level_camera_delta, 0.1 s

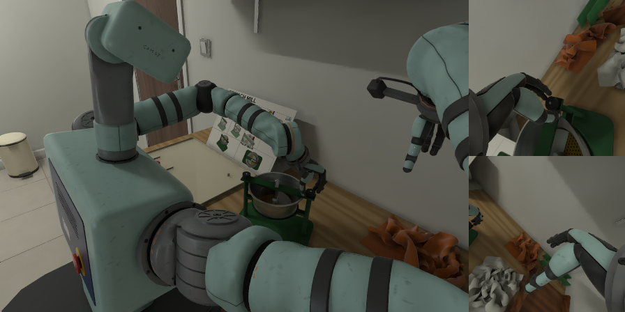R 323 233 406, 0 100 0, 75 0 66, 81, tips 13 -10 103, 18 89 104, 3 89 105. L 214 455 600, 1 100 0, -90 0 -43, 33, tips 13 -16 104, 18 -62 105, 3 -62 105. Base. Camera 629, 0 50 87, 100 0 0

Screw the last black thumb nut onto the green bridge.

L501501502501500501486t500490500i500510500m500505500 B500500500
